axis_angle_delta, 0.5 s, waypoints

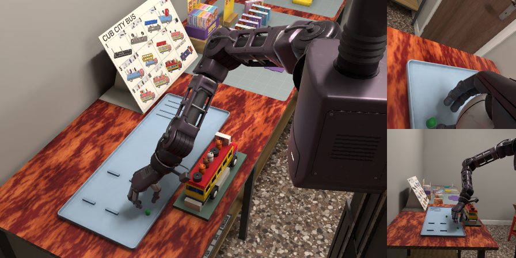R 443 -148 55, -1 0 -100, 91 41 -1, 25, tips 13 21 104, 20 59 105, 5 58 105, -8 34 56, -18 33 50. Base. Camera 244 605 987, 7 -75 -66, -99 -10 0

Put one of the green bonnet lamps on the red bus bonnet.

position: 0.0 -0.1 -3.8; rotation: 0.15 -0.67 -0.72 0.7; gripper: 2.5; thumb: 0.0 -0.1 0.0; index: 0.0 -0.1 0.0; middle: 0.0 0.0 0.1; ring: 0.0 0.0 0.0; little: 0.0 0.0 0.0
